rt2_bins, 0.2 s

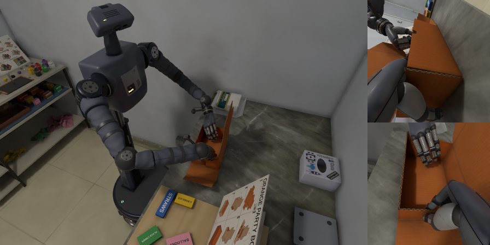R 522 -54 955, -28 0 -96, 28 96 -8, 0, tips 12 40 124, 17 50 125, 7 45 63, -10 43 56, -22 42 50. L 512 156 928, 60 -15 -79, -8 97 -24, 69, tips 15 -5 124, 21 -89 126, 4 -88 125, -13 -89 121, -28 -91 108. Base. Camera 794 -743 1875, -35 66 -67, 89 45 -3

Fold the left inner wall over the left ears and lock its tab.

0 128 128 128 128 128 128 255 128 128 128 128 128 128 128 128 128 128 128 128 128 128 128 128 127 128 123 128 129 73 128 128 128 128 128 128 128 128 128 128 128 128 128 128 128 128 128 128
